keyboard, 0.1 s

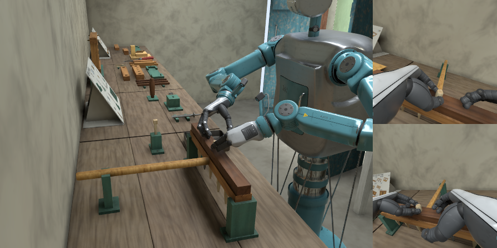R 105 418 982, 18 62 -76, -97 -1 -25, 54, tips 15 12 124, 21 81 125, 4 82 125. L 92 424 904, -59 60 54, 67 -1 74, 4, tips 15 -32 124, 16 -59 125, 6 -44 72. Base. Camera 594, 0 37 93, 100 0 0

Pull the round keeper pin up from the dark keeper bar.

L> r2 x4
